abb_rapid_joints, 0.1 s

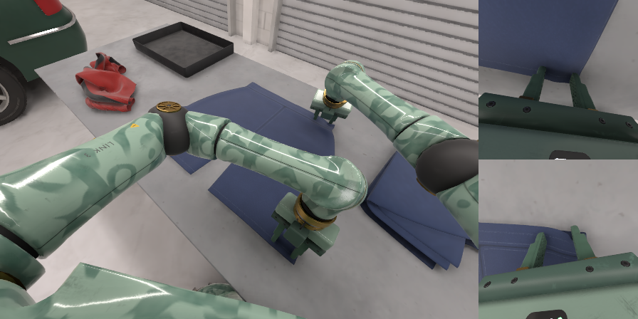R joints 83 12 -70 45 73 -85 74, 730 -178 818, 38 -11 -92, -27 -96 0, 42. L joints 84 -6 -96 98 127 -115 113, 285 -70 816, -26 16 -95, -51 -86 0, 41. Torso joints 247. Base. Head 12 54. Camera 175 15 1271, 57 12 -81, 20 -98 0
T_ROB_R: MoveAbsJ [82.7,11.6,-70.0,44.6,73.1,-85.3,74.0], vmax, fine, tool0;
T_ROB_R: g_MoveTo 42.4;
T_ROB_L: MoveAbsJ [84.2,-5.6,-95.6,98.0,127.5,-115.0,112.7], vmax, fine, tool0;
T_ROB_L: g_MoveTo 41.2;
Set_torso [247.1];
Set_base [0.0,0.0,0.0];
Set_head [11.5,54.4];

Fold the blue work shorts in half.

T_ROB_R: MoveAbsJ [82.7,11.4,-70.1,43.9,72.9,-85.3,73.7], vmax, fine, tool0;
T_ROB_R: g_MoveTo 42.3;
T_ROB_L: MoveAbsJ [84.0,-5.5,-95.8,97.8,127.3,-114.9,112.6], vmax, fine, tool0;
T_ROB_L: g_MoveTo 40.9;
